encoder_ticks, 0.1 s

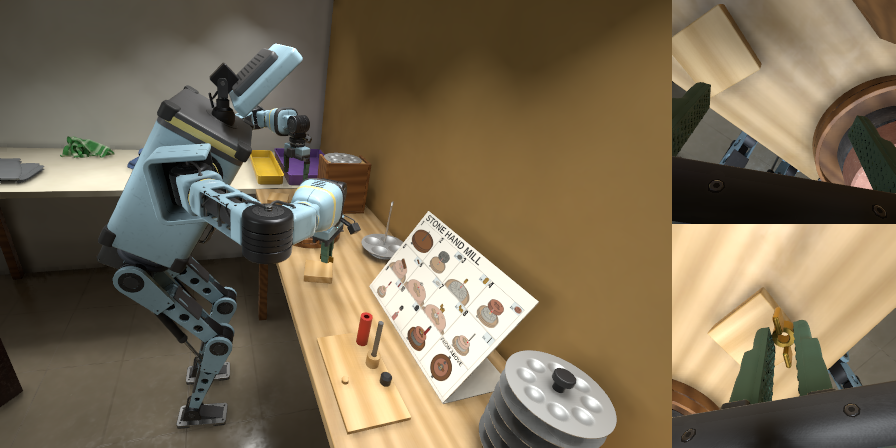R joints 126 62 -99 125 -89 83 -84, 427 -267 915, 4 5 -100, -56 -82 -7, 17. L joints 122 72 -84 131 97 -97 -83, 380 311 965, 0 0 -100, 61 -80 0, 110. Torso joints 391. Base. Camera 230 -1137 1476, 21 87 -45, 98 -18 11
3476,2759,925,3465,1033,2988,1094,17,3436,2863,1093,3535,3154,950,1102,110,391,0,0,2048

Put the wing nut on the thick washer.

3476,2642,948,3458,1052,2997,1204,0,3431,2864,1090,3535,3150,954,1100,110,393,0,0,2048
